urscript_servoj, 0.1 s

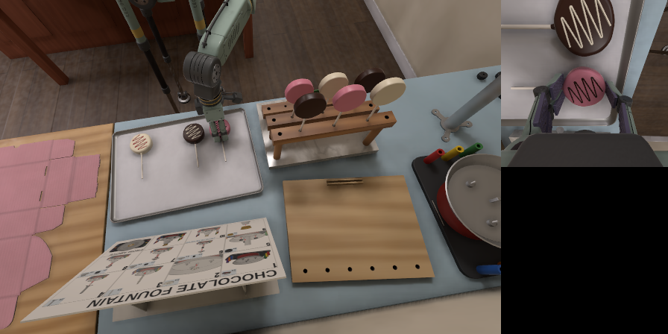R joints -71 100 89 99 -100 -90 58, 708 181 23, 0 0 -100, -100 -6 0, 68. Torso joints 584. Base. Camera 1156 245 694, -40 2 -92, 14 99 -4
servoj([-1.2346, 1.7391, 1.5470, 1.7315, -1.7441, -1.5690, 1.0168])
rq_move(110)
set_torso([0.584])
set_base([0.000, 0.000, 0.0000])

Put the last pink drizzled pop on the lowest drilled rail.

rq_move(122)
set_base([0.000, 0.000, 0.0001])
